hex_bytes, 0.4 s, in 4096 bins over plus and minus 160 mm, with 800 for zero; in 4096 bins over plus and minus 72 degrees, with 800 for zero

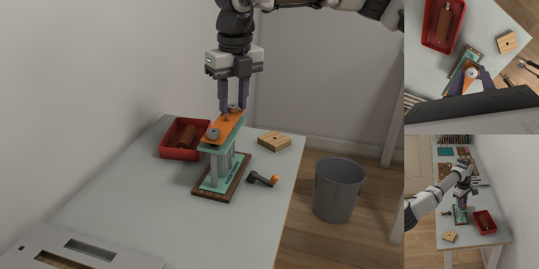R 60 307 670, 0 100 0, 91 0 42, 35. Base. Camera 451, -1 49 87, 100 2 0

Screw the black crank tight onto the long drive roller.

7E680271980280E7E5B53800800800
